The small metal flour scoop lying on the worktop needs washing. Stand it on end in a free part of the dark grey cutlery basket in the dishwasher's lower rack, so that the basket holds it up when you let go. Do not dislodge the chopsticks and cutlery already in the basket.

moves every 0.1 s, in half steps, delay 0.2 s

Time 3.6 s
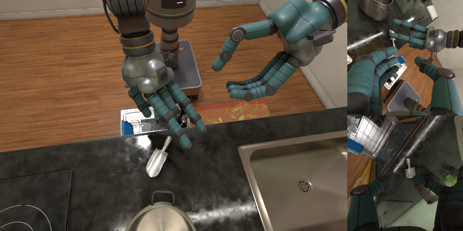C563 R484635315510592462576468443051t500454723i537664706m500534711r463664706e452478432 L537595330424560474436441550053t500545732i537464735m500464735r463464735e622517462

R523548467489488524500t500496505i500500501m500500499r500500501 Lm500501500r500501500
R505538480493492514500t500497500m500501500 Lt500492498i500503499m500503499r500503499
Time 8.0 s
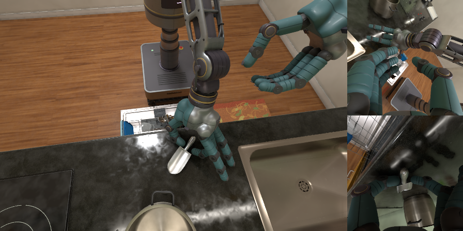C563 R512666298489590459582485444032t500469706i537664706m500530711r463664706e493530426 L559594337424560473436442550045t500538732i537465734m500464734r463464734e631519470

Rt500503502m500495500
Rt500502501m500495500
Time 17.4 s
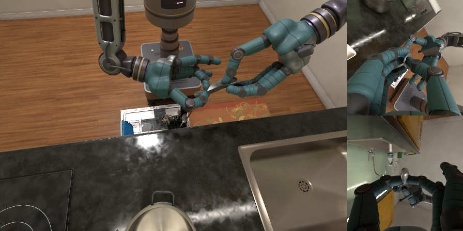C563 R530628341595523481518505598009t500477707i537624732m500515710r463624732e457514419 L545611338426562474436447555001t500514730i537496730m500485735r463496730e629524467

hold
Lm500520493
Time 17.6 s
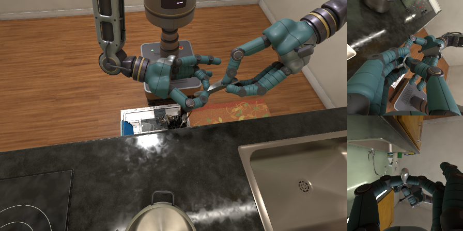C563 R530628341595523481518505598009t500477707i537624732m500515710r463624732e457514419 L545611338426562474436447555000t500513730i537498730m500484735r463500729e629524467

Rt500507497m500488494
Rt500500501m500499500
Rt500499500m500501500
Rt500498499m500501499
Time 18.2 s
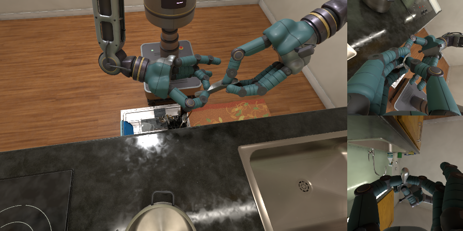C563 R530628341595523481518505598012t500476708i537624732m500517712r463624732e457514419 L545611338426562473436447555000t500513730i537498730m500484735r463500729e629524467

Rt500491500i500517491m500511499r500516492
Rt500486502i500525486m500517500r500527485
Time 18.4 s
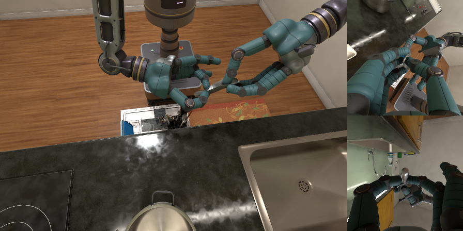C563 R530628341596523481518505598014t500475707i537624732m500517711r463624732e457514419 L545611338426562473436447555000t500513730i537498730m500484736r463500729e629524467

Ri500530481m500515500r500526485
Rt500494501i500523484r500522484
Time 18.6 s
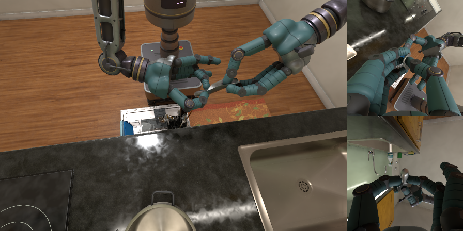C563 R529628341596523481518505598019t500473706i537627731m500520710r463627731e457514419 L545611338426562473436447555000t500513730i537499730m500484735r463500730e629524467

Ri500515488m500503500r500515489
Ri500509493r500510492
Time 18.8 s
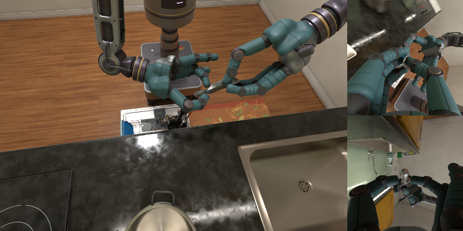C563 R530628341596523481518505598040t500464708i537647720m500532710r463648719e457514419 L545611338426562473436447555000t500513730i537499730m500484735r463500730e629524467

Rr500506495
hold
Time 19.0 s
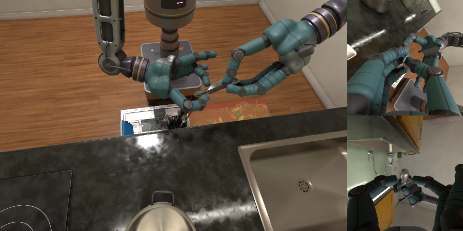C563 R530628341596523481518505598044t500462708i537659711m500535710r463658711e457514419 L545611338426562474436447555000t500513730i537499730m500484735r463500730e629524467

R492494502 L500492502
R484492505 L506484502498502498500
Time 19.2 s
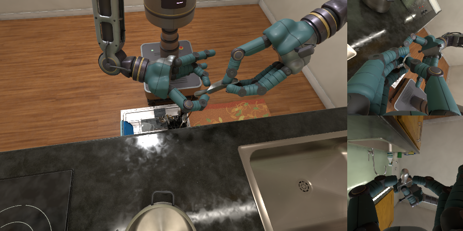C563 R530628341596523481518505598044t500462708i537664707m500535710r463663708e457514419 L545611338426562474436447555000t500513730i537499730m500484735r463500730e629524467

R464488508i500500499 L514474501496508494500
R444484512 L520464505494514490500t500483493i500502500m500522491r500503499e487498487
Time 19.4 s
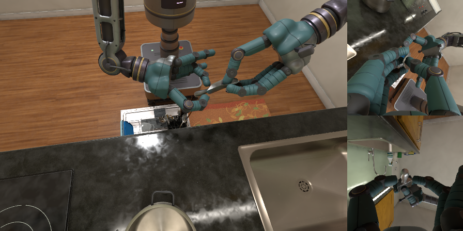C563 R529628341596523481518505598044t500462708i537664707m500535710r463664707e457514419 L545611338426562474436447555000t500513730i537499730m500484735r463500730e629524467

R422482511i500501499 L511480514491522484500e481498481
R408484508 L491512524487530479500
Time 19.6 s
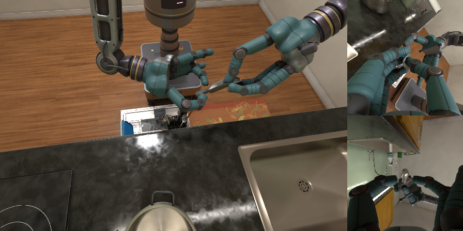C563 R527627342595523481518505598044t500462708i537663708m500535710r463664707e455513419 L547609338426562474436448557000t500513730i537499730m500484735r463500730e629522467

R396486502 L463548536483538475500
R392488499 L444574542483542471500t500482492i500503498m500523490r500504498
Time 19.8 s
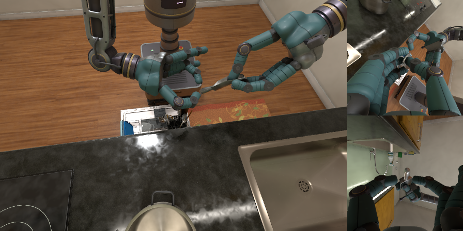C563 R520626343595523481518506598044t500462708i537664707m500535710r463664707e452511420 L549606339428565477438453563000t500513730i537499731m500484735r463500730e628521467

R398490496 L436586547483542471500
R410490496e458528496 L434588547481540471500
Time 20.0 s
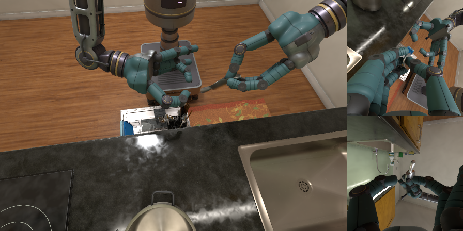C563 R510624343595523481518506598044t500462708i537665706m500535710r463664707e447510420 L546610342431570482443462573000t500513731i537499731m500484736r463500730e626521465

R430490497 L438594545481540471500
R454492500 L438598539483540471500e448516456
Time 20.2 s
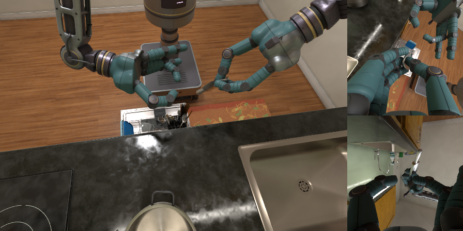C563 R499624343595523481518505598044t500462708i537664706m500535710r463664707e441511419 L540620347436576488451472583000t500513731i537499730m500484736r463500730e622521462

R476494499 L439600527485536473500e440528448
L441600514487530477500
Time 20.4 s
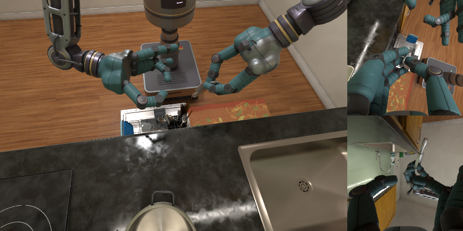C563 R491623342596523482518505598044t500462708i537664706m500535710r463664707e438513419 L534630351442581491462483591000t500513731i537499730m500484736r463501730e619521459

R500496502 L450592504489522482500
L462576496492516488500
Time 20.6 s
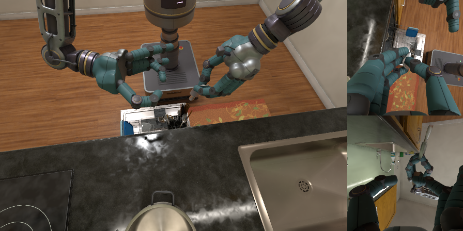C563 R488623342596523481518505598044t500462708i537664706m500535710r463664707e436513419 L528641354449586494473491596000t500513731i537499730m500484736r463501730e614523455

L476554493494508492500
R502496504 L486532493496504494500
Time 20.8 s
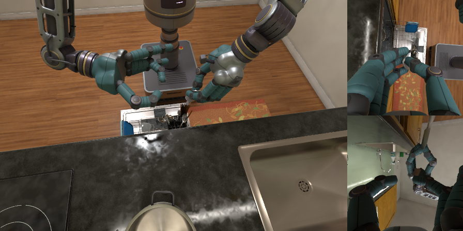C563 R488623342596523481518505598044t500462708i537664706m500535710r463664707e436513419 L522651355454589495482496598000t500513731i537499730m500484736r463501730e608526450

L494514496
Lt500483492i500503499m500524490r500504498
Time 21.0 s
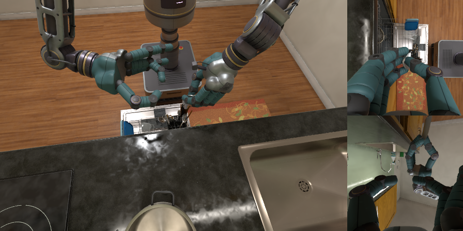C563 R488623342596523481518505598044t500462708i537664706m500535710r463664707e436513419 L520658354456590495486498599000t500513731i537499730m500484736r463501730e604529447

hold
L502494502
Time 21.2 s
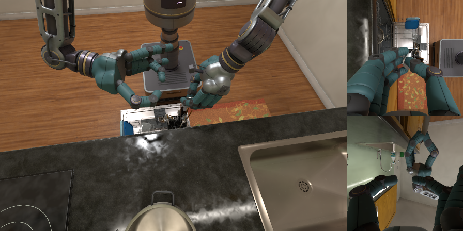C563 R488623342596523481518505598044t500462708i537664706m500535710r463664707e436513419 L519660353458590495487499599000t500513731i537499730m500484736r463501730e602530446

hold
R500496502
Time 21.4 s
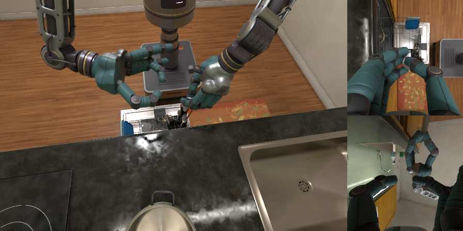C563 R488623342596523481518505598044t500462708i537664706m500535710r463664707e436513419 L519660353458590495486499599000t500513731i537499731m500484736r463501730e602530446

L500496502
L502496502
R502496504
